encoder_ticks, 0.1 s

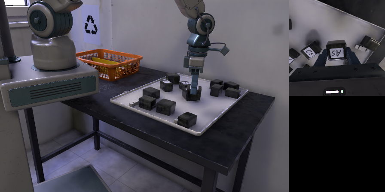R joints 54 41 19 106 -22 36 -151, 452 -317 89, 1 -1 -100, -76 -65 0, 53. Torso joints 521. Base. Camera -158 -853 379, 54 75 -38, 82 -58 3
2658,2519,2269,3250,1794,2458,328,53,521,0,0,2048

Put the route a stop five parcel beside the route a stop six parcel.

2574,2450,2247,3322,1840,2451,502,49,521,0,0,2048
